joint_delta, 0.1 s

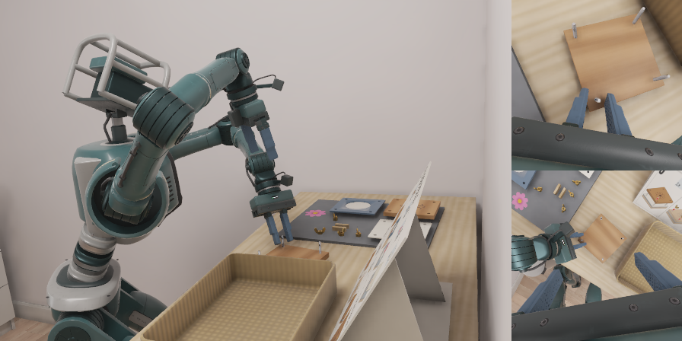R joints 153 49 -112 112 -54 93 48, 365 -199 288, 25 4 -97, 17 -98 1, 110. L joints 101 9 -103 98 -87 49 15, 413 -131 35, 11 -47 -87, -97 -25 1, 26. Torso joints 246. Base. Camera 165 -1274 493, 16 96 -22, 98 -18 -9

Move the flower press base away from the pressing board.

L500502500502500500501474 B500500500
